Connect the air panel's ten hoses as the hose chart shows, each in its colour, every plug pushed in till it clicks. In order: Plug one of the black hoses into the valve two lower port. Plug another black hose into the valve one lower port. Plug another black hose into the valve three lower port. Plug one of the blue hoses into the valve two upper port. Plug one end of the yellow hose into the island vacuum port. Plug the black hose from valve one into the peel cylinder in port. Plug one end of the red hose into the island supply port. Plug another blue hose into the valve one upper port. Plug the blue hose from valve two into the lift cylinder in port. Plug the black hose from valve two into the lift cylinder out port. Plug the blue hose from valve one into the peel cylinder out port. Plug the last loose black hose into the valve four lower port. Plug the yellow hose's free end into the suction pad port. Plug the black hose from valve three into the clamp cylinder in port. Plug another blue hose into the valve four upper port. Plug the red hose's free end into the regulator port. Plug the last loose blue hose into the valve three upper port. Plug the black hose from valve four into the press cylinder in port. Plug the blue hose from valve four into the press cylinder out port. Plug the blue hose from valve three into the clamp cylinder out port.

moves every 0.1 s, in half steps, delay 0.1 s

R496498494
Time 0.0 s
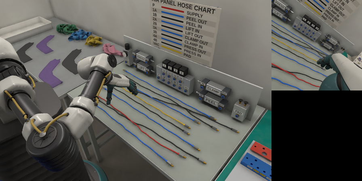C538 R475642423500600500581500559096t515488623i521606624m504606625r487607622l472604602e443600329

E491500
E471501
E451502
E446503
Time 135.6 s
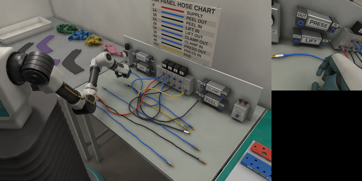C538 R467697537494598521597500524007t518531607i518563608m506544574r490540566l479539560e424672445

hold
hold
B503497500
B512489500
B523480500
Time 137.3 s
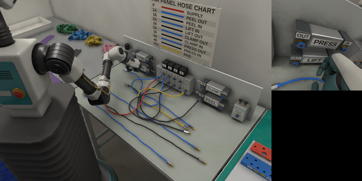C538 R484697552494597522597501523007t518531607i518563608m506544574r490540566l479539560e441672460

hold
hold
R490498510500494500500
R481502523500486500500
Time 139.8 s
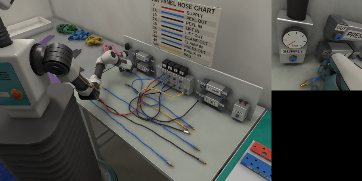C538 R470707568496595532597497522018t517525607i517572608m506544574r490540566l479539560e428670469

Ri501495500
Ri501494499
Ri501495500
R503506505i501495500
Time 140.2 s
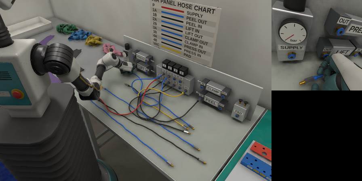C538 R471710568495595532598498521011t517528606i517565608m506544574r490540566l479539560e428670469

Rt500497500i501495500
Ri500495500
Ri500495500
Ri500495500
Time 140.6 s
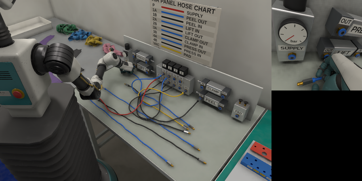C538 R471710568494595531598499522009t517527605i518558608m506544574r490540566l479539560e429670470

Ri500495500
Ri501495500
Ri501495500
Ri501496499
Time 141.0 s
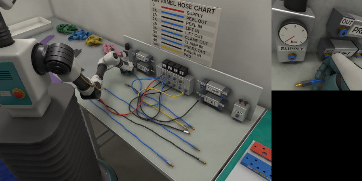C538 R472710569493595531597500523008t516526605i519553608m507544574r490540566l479539560e429670470

R497504499t501500501i500499500
Rt502510498i502492494m500500498r500500499l500500499
Rt503519494i504485488m500500497r500500497l500500497
Rt503526489i505480483m500500497
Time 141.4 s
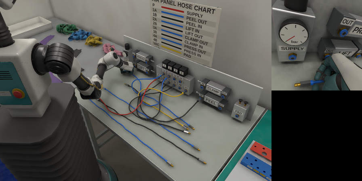C538 R471710569493595531597500523004t517527605i520549607m507544574r490540566l479539560e429670470

Rt503524488i505481483m500500497r500500497
R499496498t503523487i505479482m500500497r500500497l501501498
R501488497t503523486m500500497l501501498
R499476498t503523484m500500497r500500497l501501498
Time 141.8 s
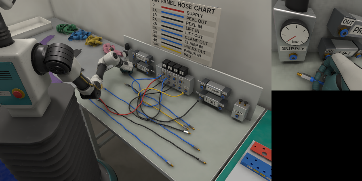C538 R471710569493595531597500523000t517534606i520549607m507544570r490540562l479540557e429670470

R498468497t503522485i505479481m500500497r500500497l500500498
R496462498t503518488i505482484m500500497l500500498
R498462497t502514491i503485488m500500497r500501497l500500498
R499472498t502512493i503488490m500500497l500500498
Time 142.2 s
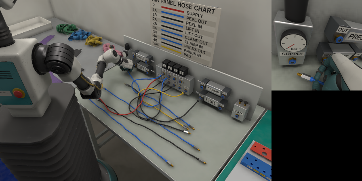C538 R471705569493595530597500523000t517534607i519549608m507544566r490540559l479540554e429669470

R499488498m500500497l500501498
Rm500501498r499501499
Rr499501499
Rl500501499
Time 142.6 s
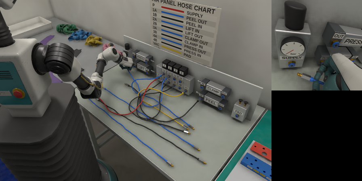C538 R472702569493595530597500523000t517534607i519550608m507545562r490541556l478541551e429669471

R500492496500504500500t502512493r500502499
R505486488500512500500
R510482478500522500500
R515482466499532498500
R518486459499538498500
